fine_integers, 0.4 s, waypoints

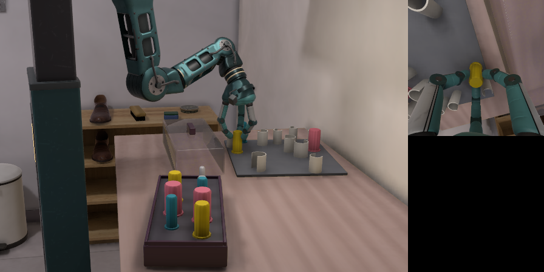R 393 39 847, 0 0 -100, -44 90 0, 29, tips 0 -22 153, 20 11 153, -21 12 152. Base. Camera -190 -1309 1279, 32 90 -29, 94 -33 1
39276,3943,84651,7133,-30580,-38,2943,0,-2240,15257,1962,1132,15275,-2078,1200,15224,0,0,0

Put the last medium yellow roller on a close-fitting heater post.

39305,3918,85366,7134,-30647,34,1012,0,-2011,15270,1748,1067,15292,-1462,875,15229,-1,1,1
